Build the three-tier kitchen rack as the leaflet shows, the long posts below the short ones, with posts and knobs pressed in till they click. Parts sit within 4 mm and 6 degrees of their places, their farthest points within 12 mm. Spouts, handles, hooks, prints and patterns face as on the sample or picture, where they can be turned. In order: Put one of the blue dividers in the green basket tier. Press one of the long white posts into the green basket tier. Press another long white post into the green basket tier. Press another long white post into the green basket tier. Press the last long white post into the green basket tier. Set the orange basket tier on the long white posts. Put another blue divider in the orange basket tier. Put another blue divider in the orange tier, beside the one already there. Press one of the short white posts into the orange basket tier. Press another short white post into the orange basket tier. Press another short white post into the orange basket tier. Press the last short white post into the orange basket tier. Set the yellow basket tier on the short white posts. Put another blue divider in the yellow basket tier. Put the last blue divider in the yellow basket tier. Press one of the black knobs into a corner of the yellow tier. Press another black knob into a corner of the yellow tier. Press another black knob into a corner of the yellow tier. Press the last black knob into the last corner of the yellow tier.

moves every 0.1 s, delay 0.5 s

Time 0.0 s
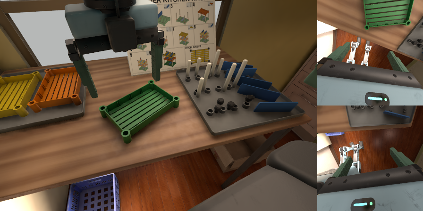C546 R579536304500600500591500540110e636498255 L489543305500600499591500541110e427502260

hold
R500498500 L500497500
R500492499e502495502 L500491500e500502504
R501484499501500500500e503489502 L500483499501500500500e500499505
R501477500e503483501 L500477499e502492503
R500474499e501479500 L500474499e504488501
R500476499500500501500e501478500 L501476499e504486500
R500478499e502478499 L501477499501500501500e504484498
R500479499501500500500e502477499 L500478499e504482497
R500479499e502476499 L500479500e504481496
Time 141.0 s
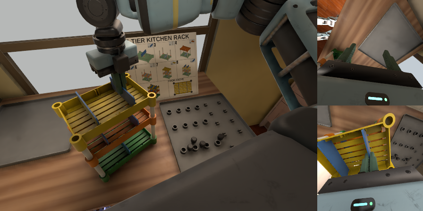C546 R476571334501600501575499566002e553511327 L376570306500600500434500575080e371532231

R500501500500500500518
hold
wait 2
R501497500500500500522
R503489499500501500500
R506482499500502500500
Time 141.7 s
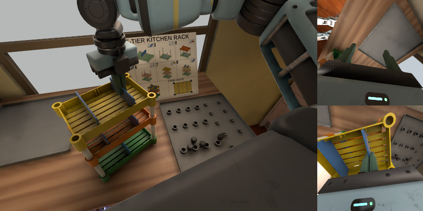C546 R476571334500600501575499566007e553511327 L376570306500600500434500575080e371533231

R509481498500503500500
R516482496500505500500
R527483493500509500500
R538487491500513500500
R547496489500516500500e546494494
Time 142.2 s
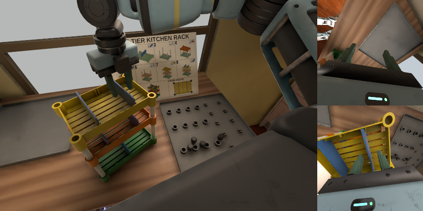C546 R476570334500600501576499565042e554510327 L377570306500600500434500575080e371532231

R551505488500517500500e549497492
R550514488499517500500e549506493
R547522489499516500500e546512493
R543529490500515499500e543515493
R540537491499513499500e537519494
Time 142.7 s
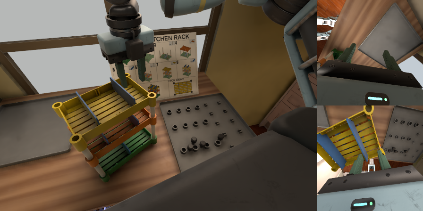C546 R488560331500600501584499554042e566506325 L376570306500600500434500575080e371532231

R534541492499512500500
R529543493500510500500
R525546494500509499500
R521549496500507500500
R516551497500505500500e510522501
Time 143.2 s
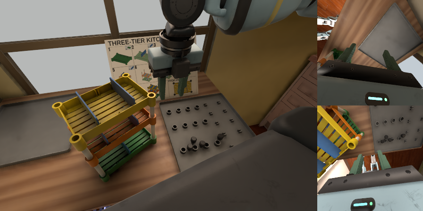C546 R514569325500600501597500526042e591510321 L376570306500600500434500575080e371532231

R512552497500504500500e504520503
R508551498500503500500e501527506
R505547499500502500500e499529507
R503537500
R501523501
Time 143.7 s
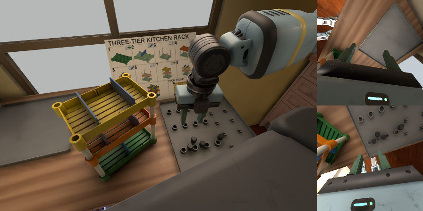C546 R530594321500600500600500508042e606523320 L376570306500600500434500575080e371532231

R500511500
R500503500500501500500
hold
hold
hold
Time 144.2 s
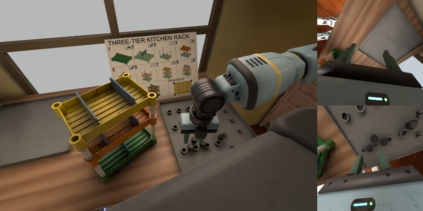C546 R535619319501600500600499503042e606535322 L377570306500600500434500575080e371532230

R499508500e500508501
R499516501e498515502
R500519501e498514502
R500517501
R500510500
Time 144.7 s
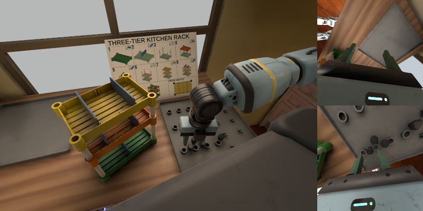C546 R535622320501600500600499502042e606537322 L377570306500600500434500575080e371532230

R500504499
hold
R500500500500500500460
R500500500500500500460
R500500500500500500460
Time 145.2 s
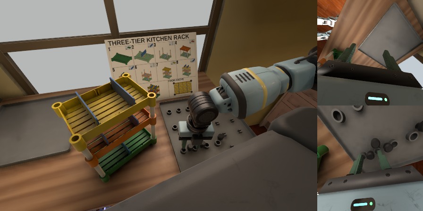C546 R534630320501600500600499502042e605543324 L376570306500600500434500575080e371532231

R500500500500500500472
hold
hold
hold
hold
R500490500
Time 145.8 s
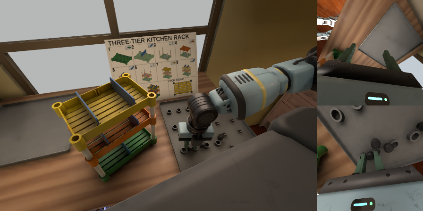C546 R534630320501600500600499503022e604543324 L376570306500600500434500575080e371532231

R500479500
R500465500
R499455499
R496449499500500500500e505477494
R494449499e501476496
R491448499e497476498
R489449499e491478500
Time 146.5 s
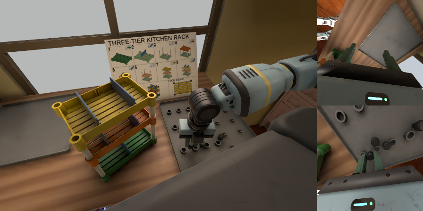C546 R534624320500600500600500503022e606541323 L376570306500600500434500575080e371532231

R485449500e487475501
R481451499e482473502
R476454499
R471456500500499500500
R467460500
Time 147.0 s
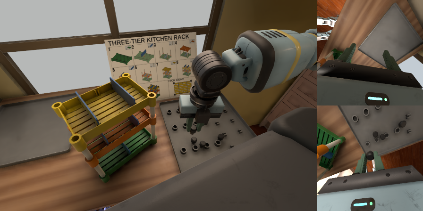C546 R531596320500600500600500502022e608530320 L377570306500600500434500575080e371532231

R463463500500500500500
R458468500e459475503
R455472500
R452478500
R450482500
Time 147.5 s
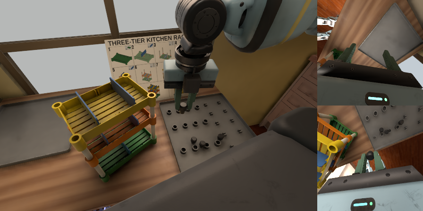C546 R518570320500600500600500503022e597516322 L376570306500600500434500575080e371532231

R449487500
R448491500e449492495
R447496500e448496493
R446499500e448500491
R447502500e448504489
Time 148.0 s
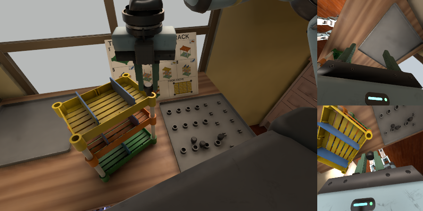C546 R494555320501600500600499502022e574504324 L376570306500600500434500575080e371532231

R447507501e448510488
R447509501e448512484
R449512501e449516482
R455512501e455517481
R464514501e463516482
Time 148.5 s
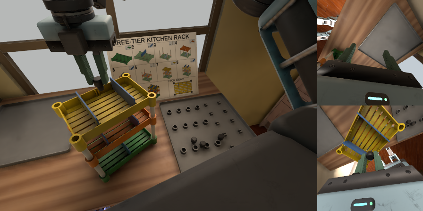C546 R465552320501600500600499502022e545501320 L377570306500600500434500575080e371532231

R477513502
R488513502
R496509501
R500505501
hold
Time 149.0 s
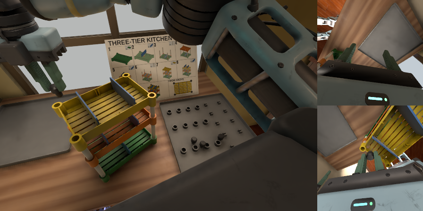C546 R439557319501600500600499502022e517509312 L377571306500600500434500575080e371532231

R500501500
hold
hold
hold
R500506500500501500500
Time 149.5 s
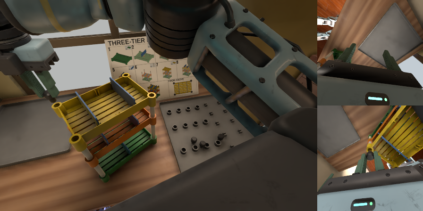C546 R434562320500600501600500502022e510513308 L377570306500600500434500575080e371532231

R499511501
R499512501
R499510501
R500511501
R501513500499500500500
R501513500
